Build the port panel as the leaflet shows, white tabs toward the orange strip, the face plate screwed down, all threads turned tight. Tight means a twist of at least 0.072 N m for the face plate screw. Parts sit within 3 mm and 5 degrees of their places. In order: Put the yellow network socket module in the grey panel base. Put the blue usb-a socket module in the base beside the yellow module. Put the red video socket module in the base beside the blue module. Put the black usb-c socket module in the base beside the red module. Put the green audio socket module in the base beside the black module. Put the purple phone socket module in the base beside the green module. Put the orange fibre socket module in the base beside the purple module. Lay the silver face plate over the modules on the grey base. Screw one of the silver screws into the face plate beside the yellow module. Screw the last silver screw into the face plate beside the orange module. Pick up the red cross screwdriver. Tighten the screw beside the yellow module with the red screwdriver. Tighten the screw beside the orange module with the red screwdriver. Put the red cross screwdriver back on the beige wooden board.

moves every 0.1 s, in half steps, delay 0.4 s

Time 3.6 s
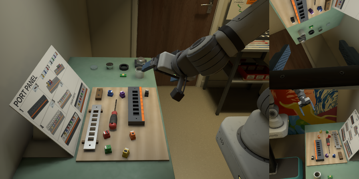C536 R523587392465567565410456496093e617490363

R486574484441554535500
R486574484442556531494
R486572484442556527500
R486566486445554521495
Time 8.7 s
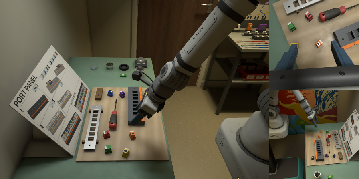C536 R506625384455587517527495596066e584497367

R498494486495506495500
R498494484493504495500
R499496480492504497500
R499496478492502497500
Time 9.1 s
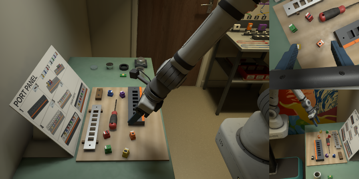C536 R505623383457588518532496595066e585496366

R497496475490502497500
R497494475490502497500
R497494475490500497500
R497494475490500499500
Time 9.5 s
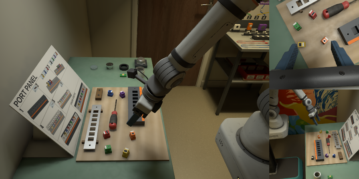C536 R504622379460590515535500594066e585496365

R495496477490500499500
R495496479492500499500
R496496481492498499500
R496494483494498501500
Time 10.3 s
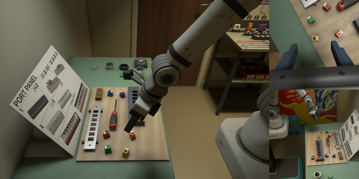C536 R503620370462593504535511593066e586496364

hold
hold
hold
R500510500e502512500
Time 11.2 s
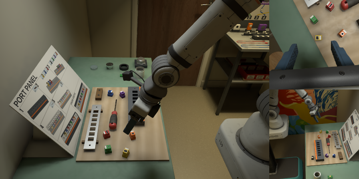C536 R502621368462592502535512593066e586497364

R500540500e502542500
R500540500e502542500
R500542500e502542500
R500544500e500544500
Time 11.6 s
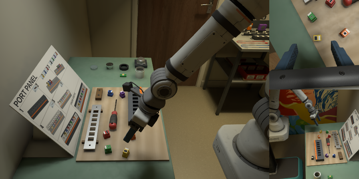C536 R502632368462592502535512593066e585506364

R500542500e502544500
R500532500e510540499
R500516500e512526500
hold
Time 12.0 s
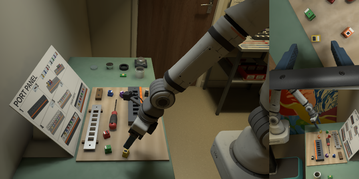C536 R502641368462592502535512593066e585515364

hold
R500502500
hold
R502502500500500500496
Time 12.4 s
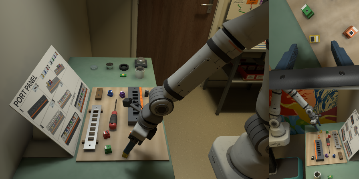C536 R502646368462592502535512593066e587523364

R500502500499500496500
R496506499499500490483
R492512501499502480500
R488520500498502467483
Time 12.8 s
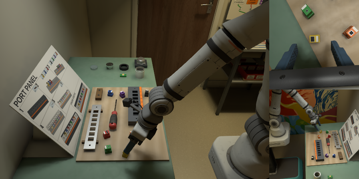C536 R502646368462592502535512593066e587523364

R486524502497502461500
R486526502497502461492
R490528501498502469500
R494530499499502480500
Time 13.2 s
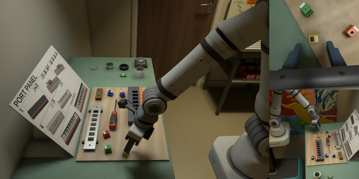C536 R501648368472596502537509592044e583524364

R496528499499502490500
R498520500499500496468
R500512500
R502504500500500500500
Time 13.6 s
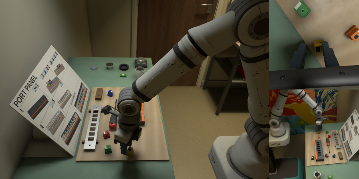C536 R499654368497600500540501592032e569530365

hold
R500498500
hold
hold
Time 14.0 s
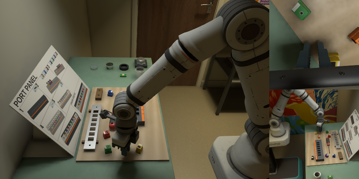C536 R498658368500600499540500592009e563533365

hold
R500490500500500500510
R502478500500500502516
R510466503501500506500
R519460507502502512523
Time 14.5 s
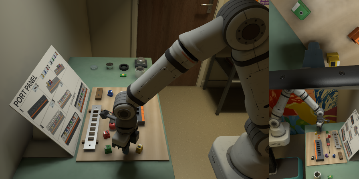C536 R498658368500600500540500592000e563533365

R531462508503502521500
R543470512502502529512
R552480515503502535500
R554486515503504537500
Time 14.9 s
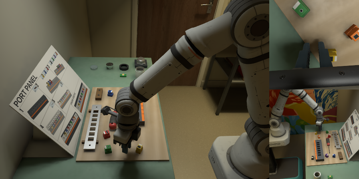C536 R500653369497600500540501592020e567530365

R545492512502504529500
R529496508502502518500
R514500504501500510500
hold
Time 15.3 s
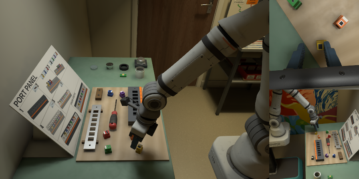C536 R509647371475597503541508591037e585523365

hold
hold
R498504500499500494500
R496508501498500486497
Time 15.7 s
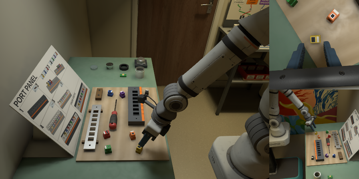C536 R514646373463593504541513590037e596521365

R492516503497502473500
R490522503497502465497
R488526500497502463500
R490528501497502465500
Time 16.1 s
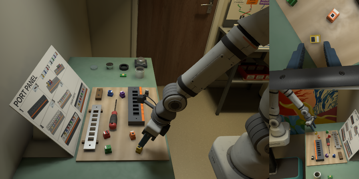C536 R514647373466594503541512590037e595521365

R494528501497500473500
R496528501498500484500
R498524500
R500516500498500498500
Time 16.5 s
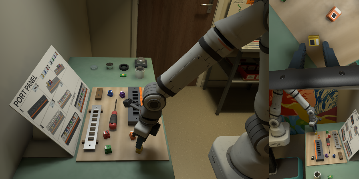C536 R512651373489599501544504590032e583524366

R502508500
hold
R500500500
R500500500500500500468
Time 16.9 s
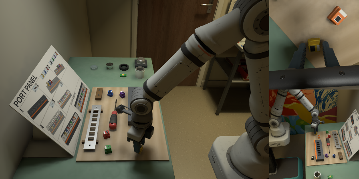C536 R511657373500600500545500590032e572528367

hold
hold
hold
hold
hold
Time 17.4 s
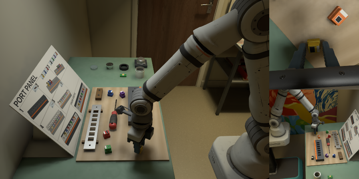C536 R511658373500600500544500590032e571528367

hold
hold
R500486500
R499470504500502500500
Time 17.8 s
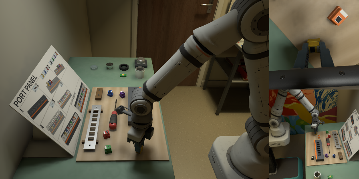C536 R511658373500600500544500590020e571528367

R500450516500512500500
R498440534500526500500
R496448562502546500500
R494466590502562500500
R494484610500574500500
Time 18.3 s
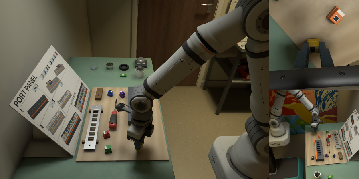C536 R511654374500600500546500589020e574527367

R493496618500580500500
R493502616502580498500
R494506608502574498500
R495514584502558500500
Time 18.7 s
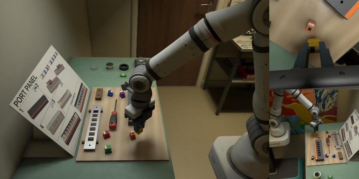C536 R510644389500600500575501567020e579525371

R497522556502538500500
R499524526502520500500
R499520508
hold
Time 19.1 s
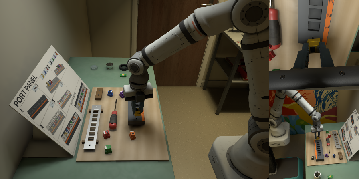C536 R509645412500600499599500517020e575528380

hold
hold
R498502498
R496506497
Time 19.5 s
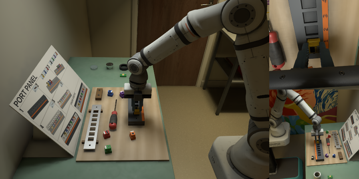C536 R508649418500600500600500504020e572531385

R496508499500498500500
R498510500
R498510500
R500510500
R500508500
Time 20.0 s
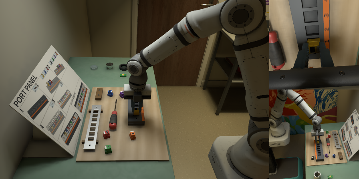C536 R508650417500600500600500504020e571531385

R500510500
R500510500
R500510500
R500506500
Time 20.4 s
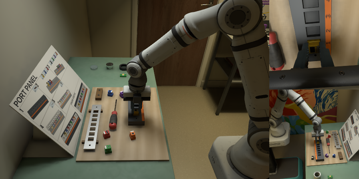C536 R508652417500600500600500505020e570532386

hold
hold
R500500500
hold
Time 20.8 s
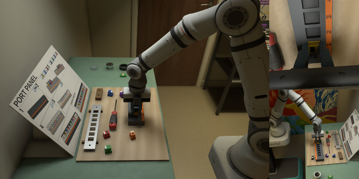C536 R508654417500600500600500505020e569533386

hold
hold
R500500500500500500511
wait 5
R500498500
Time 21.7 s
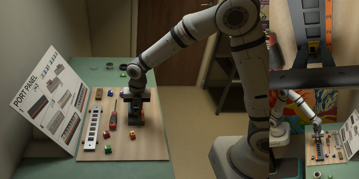C536 R508654417500600500600500505028e569533386

R500492500
R495484507502502502500
R483474524505506507500
R466472546508512513503
R446476572512518520500
R432484590515522526503
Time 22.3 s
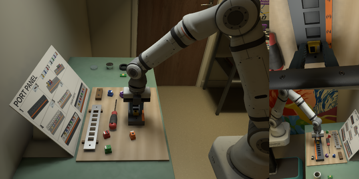C536 R508653417500600500600500505031e569532386

R424490599516524528500
R424494601516524530500
R425498597514522532500
R434500586510518530503
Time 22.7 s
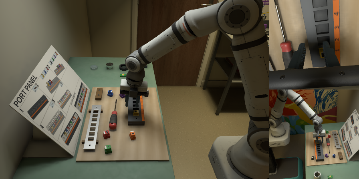C536 R501648426491599506600509497034e570533388

R453500562507514521500
R473500539506510513500
R488500517
hold
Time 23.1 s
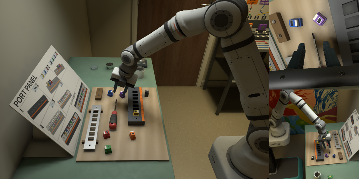C536 R485646447473594519594531482035e565538395

hold
hold
R498504500497498496500
R496508501492498487497
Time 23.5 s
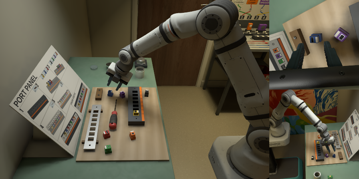C536 R478646456465590525588541477038e562541399

R491514505485496476500
R489520507478494467500
R487524508475492462500
R489526509477494463497
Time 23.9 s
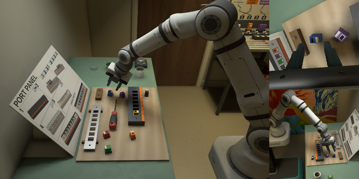C536 R477647456466591523589539477038e562542399

R493528505481496473500
R496530501488496482500
R500524502
R498518500498500498468
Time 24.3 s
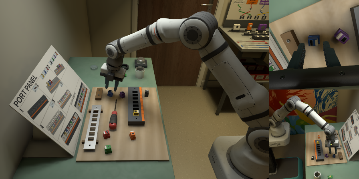C536 R475651458489599507597513477032e553552405

R500508500
hold
R502502500
hold
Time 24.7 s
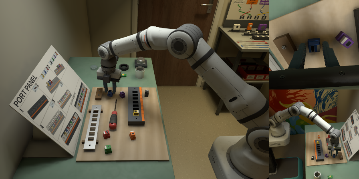C536 R474657458500600500598500479028e546563410

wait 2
R500488500
R503470496
R512446487500496500500
R526434473500494500500
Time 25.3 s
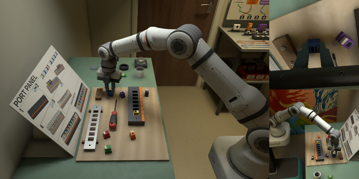C536 R474657458500600500598500479020e545564410

R549446450500488500500
R568466428500484500500
R582484416500482500500
R586494411500482498500
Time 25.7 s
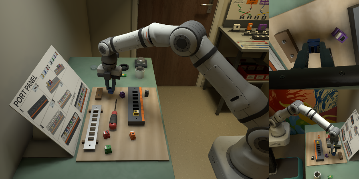C536 R476650457500600500598500480020e547560409

R586500411498480498500
R582502416498482500500
R565512434498486500500
R544522455498490498500
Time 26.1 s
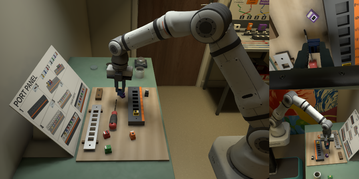C536 R490644442499600500600501492020e559544399

R519524476
R507520493
hold
R500504502
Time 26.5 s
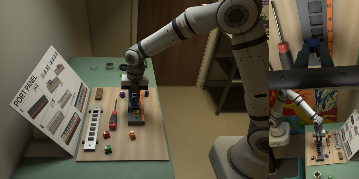C536 R506645426500600500600500503020e571532389

hold
hold
hold
R498502500
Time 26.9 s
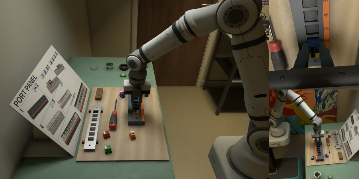C536 R508649424501600499600499505020e571532388

R498508502
R498510502
R500510500
R500510500
R500512500
R500510500
R500510500
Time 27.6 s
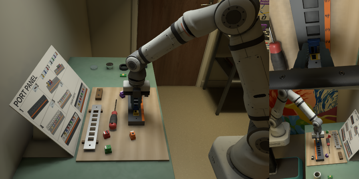C536 R507650424501600499600499505020e570533389

R500510500
R500508500
R500504500
hold
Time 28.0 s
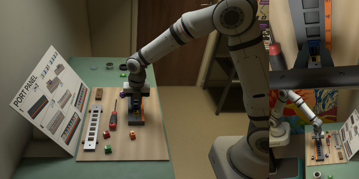C536 R507652424500600500600500505020e569534389

hold
R500500500
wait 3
R500500500500500500511
hold
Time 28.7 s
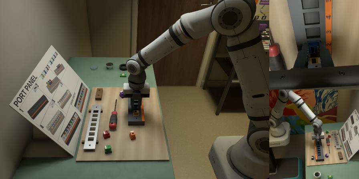C536 R507653424501600499600499505020e568534390

hold
hold
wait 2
R500498500
R500492500
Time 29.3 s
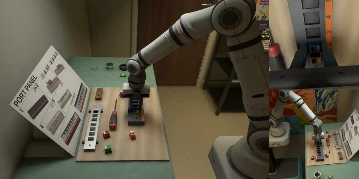C536 R507653424501600500600499505031e568534390

R495484493501498504500
R486476480503494508500
R473472460502486512503
R454476437505478521500
R440482419509474525505
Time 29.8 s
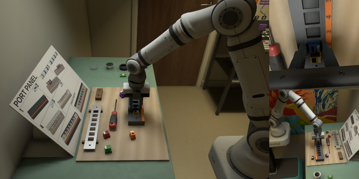C536 R507652424500600500600500505031e568534389

R433488409510472530500
R432494406512470530500
R435498411512472528500
R444500422513476526500
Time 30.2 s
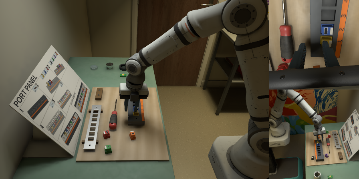C536 R500647414488599502598511517036e572531384

R459500444510482519500
R476498467505488511500
R490498487
R497500496500500502500
